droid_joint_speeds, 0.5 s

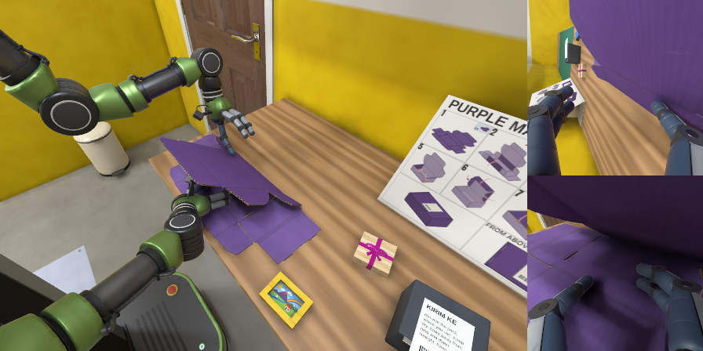R joints -24 -21 90 81 -41 0, 427 15 840, 83 41 -38, 48 -86 13, 60, tips 0 -39 145, 12 38 146, -12 38 147. L joints -3 13 86 15 -104 -79, 540 54 926, -2 -81 -58, -15 58 -80, 109, tips 0 61 147, 12 -65 147, -12 -65 146. Torso joints 716. Base. Camera 247 -448 1371, 42 56 -71, 78 -63 -3

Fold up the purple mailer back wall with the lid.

[0.00, 0.00, 0.00, 0.00, 0.00, 0.00, 0.43, 0.000, 0.001, -0.002, 0.000, 0.000, 0.000, 0.000, 0.000, 0.000, 0.00, 0.00, 0.00, 0.00, 0.00, 0.00, 0.03, 0.000, 0.012, -0.003, 0.000, 0.000, 0.000, 0.000, 0.000, 0.000, 0.000, 0.000, 0.000, 0.000]
